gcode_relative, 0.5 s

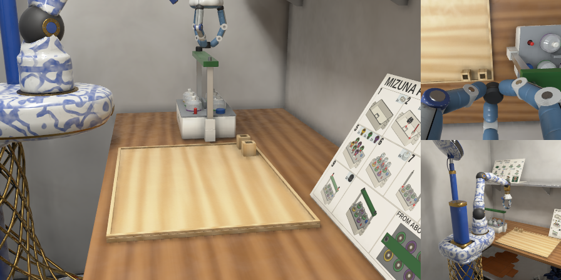R 493 -20 305, 0 -2 -100, 55 84 -1, 18, tips 0 -15 146, 17 10 146, -15 8 146. Base. Camera 315 -1283 394, 14 95 -28, 99 -15 0

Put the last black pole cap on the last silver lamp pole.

G91 G1 X16.9 Y57.0 Z2.6 A0.0 B0.0 C0.0 S3.7
